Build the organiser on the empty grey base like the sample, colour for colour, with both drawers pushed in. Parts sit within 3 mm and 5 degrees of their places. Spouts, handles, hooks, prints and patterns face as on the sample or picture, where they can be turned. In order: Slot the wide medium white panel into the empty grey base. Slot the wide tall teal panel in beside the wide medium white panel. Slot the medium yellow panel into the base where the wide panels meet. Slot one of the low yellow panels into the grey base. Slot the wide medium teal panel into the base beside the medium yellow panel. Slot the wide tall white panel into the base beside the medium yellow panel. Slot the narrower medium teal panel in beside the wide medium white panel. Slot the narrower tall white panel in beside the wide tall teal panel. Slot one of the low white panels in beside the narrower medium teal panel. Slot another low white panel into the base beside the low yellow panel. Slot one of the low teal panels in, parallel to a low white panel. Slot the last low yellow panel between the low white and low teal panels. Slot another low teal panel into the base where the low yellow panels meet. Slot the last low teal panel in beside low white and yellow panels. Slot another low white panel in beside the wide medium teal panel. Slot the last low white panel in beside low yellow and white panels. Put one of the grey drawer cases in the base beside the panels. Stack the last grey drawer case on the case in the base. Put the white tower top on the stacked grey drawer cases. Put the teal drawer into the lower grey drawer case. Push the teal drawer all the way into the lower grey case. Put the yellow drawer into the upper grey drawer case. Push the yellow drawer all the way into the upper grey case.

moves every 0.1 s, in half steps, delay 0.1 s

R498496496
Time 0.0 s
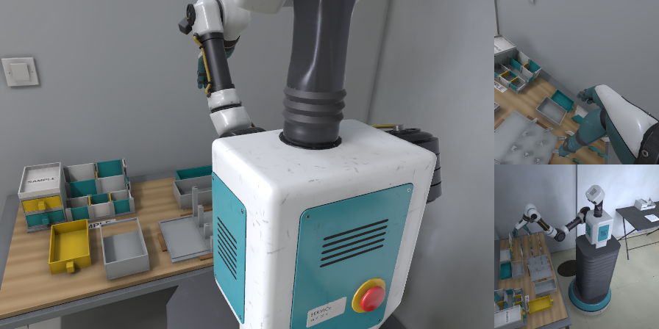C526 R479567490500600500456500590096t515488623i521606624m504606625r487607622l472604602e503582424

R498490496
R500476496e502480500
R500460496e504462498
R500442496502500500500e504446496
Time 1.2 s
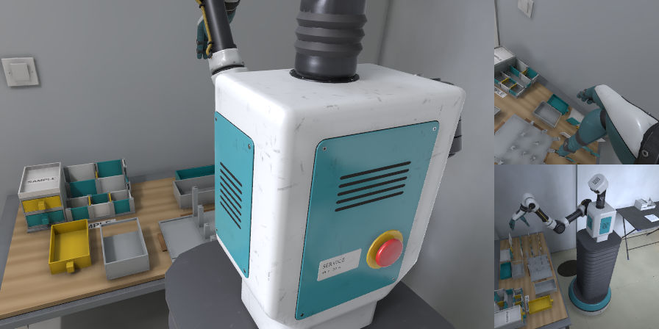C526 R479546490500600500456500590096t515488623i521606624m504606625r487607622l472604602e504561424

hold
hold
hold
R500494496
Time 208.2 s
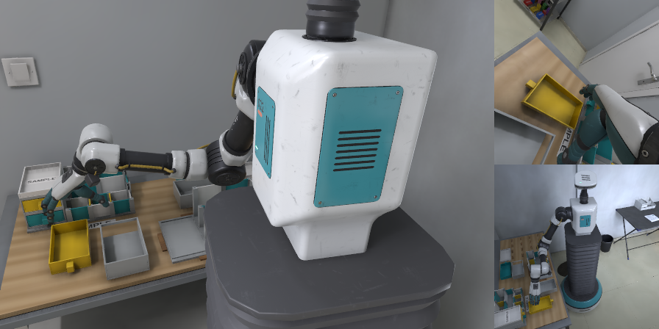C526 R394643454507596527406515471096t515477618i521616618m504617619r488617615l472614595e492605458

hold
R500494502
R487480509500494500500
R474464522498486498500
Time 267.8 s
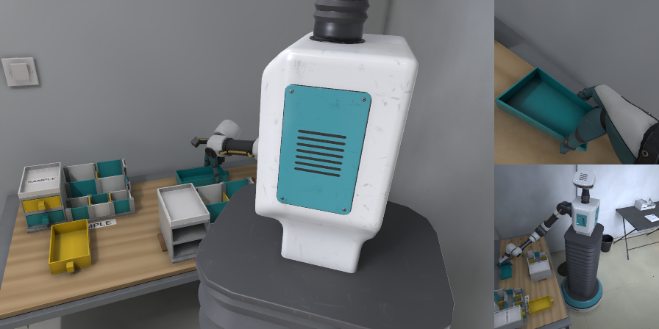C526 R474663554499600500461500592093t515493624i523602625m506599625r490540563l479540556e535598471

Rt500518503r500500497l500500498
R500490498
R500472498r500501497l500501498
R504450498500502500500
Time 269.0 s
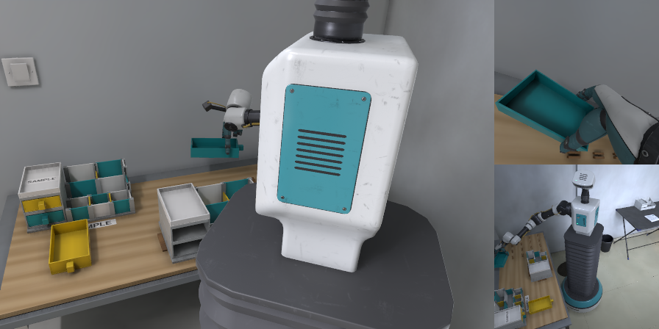C526 R488635562489599501492498600093t514493624i524602626m506599625r490542556l478542551e557579484

R526442522500522506500
R515462513500512504500
hold
hold
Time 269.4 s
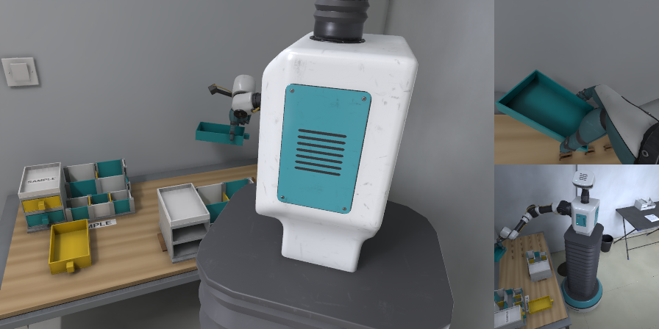C526 R492626566485599502505498600093t514493624i524602626m506599625r490542556l478542551e562561491

hold
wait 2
R500494496t500517503i499491502r499501500
B501502498
B505509493
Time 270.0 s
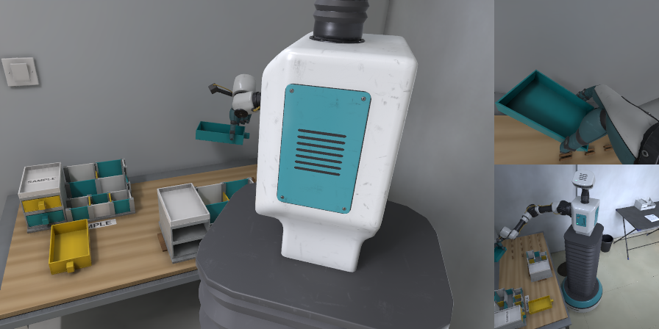C526 R492626566485599502505498600093t514492624i524601626m506599625r490543556l478542551e562560491

B510518485
B515528477
B520538470
B525545465
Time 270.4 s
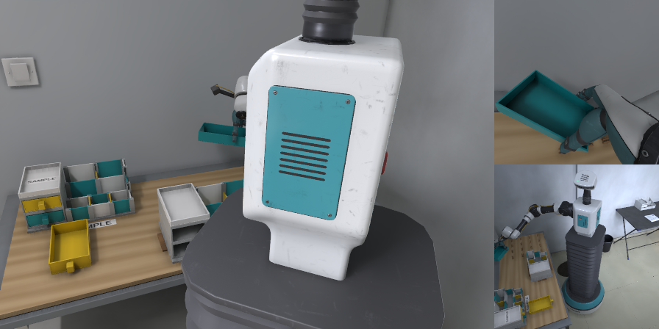C526 R495626561485599503510499599093t514492624i524601626m506599625r489543556l478542551e561559485

B529551459
R502496498 B532556455
B534559452
B535561450
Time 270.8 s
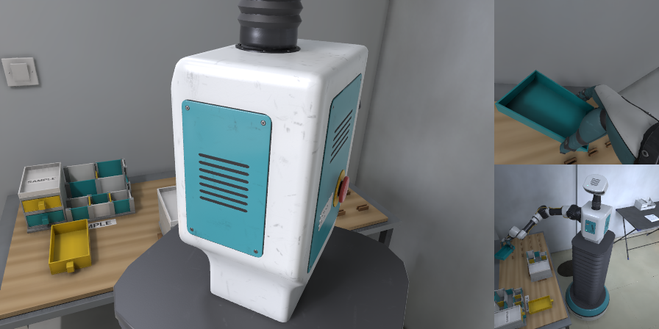C526 R500625547486599505522498598093t514492624i524601626m506599625r489543556l478542551e557559464

R498496498 B535560450
B534559452
B531555455
B528551459
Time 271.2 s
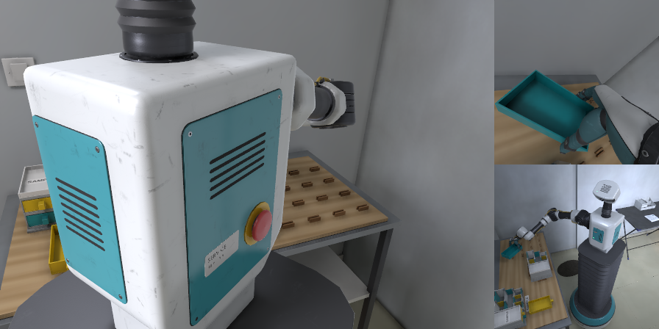C526 R503625530487599507536498593093t514492624i524601626m506599625r489543556l478542551e548560440

B525544464
B521537470
B515528477
B510519484
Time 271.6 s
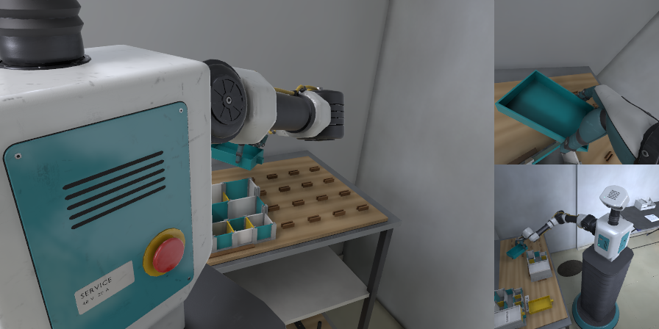C526 R504625518488599508545498589093t514492624i524601626m506599625r489543556l478542551e539560422

Rt501517503m500490501 B505509492
B501506495
B500512492
B501524483
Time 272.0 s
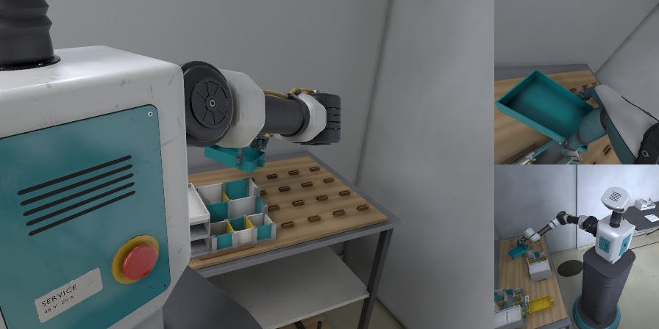C526 R506626515487599508547499588093t514492624i524601626m506599626r489543556l478542551e537560417

B503536475
B504546467
B504554462
B505561456
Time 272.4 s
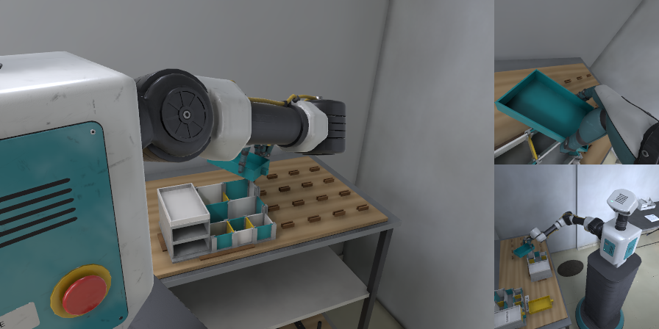C526 R508625499488599509554498584093t514492624i524601626m506599626r489543556l478542551e534559403

B506566453
B507569450
R498496498 B506569450
B506568451
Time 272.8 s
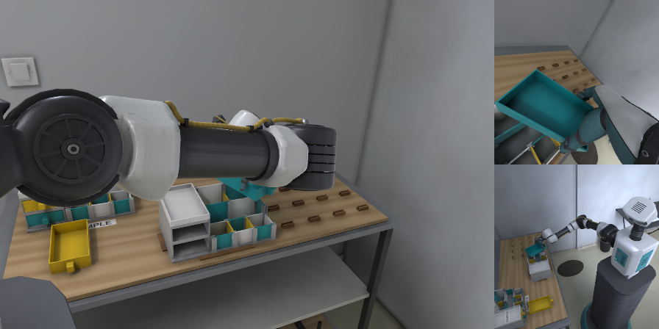C526 R512626472490599511565499576093t514492624i524601626m506599626r489543556l478542551e523559374

B506565453
B506562455
B505554460
B504547466
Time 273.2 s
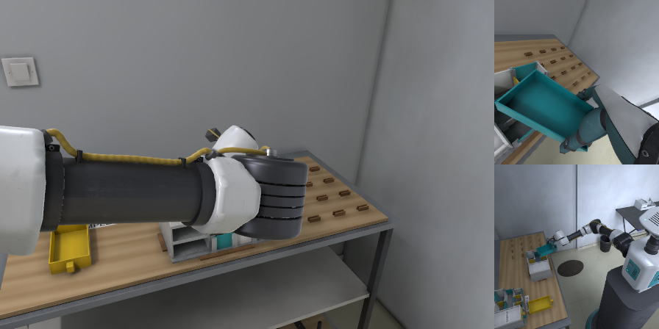C526 R511625445491599512575498566093t514492624i524601626m506599626r489543556l478542551e509560346

B502537474
B501528481
Rt500516503 B501516488
hold
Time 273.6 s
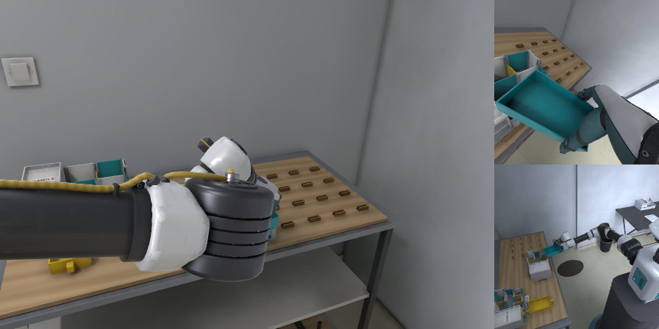C526 R509625430492599513579498561093t514492624i524601626m506599626r489543556l478542551e498560330

hold
hold
hold
hold
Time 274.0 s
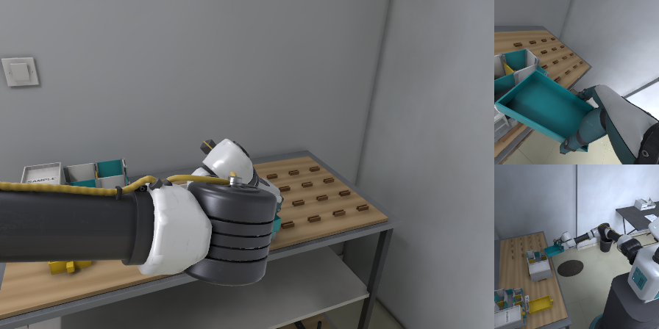C526 R510626431492599513580499560093t514492624i523601626m506599626r489543556l478542551e498560328

hold
hold
hold
hold
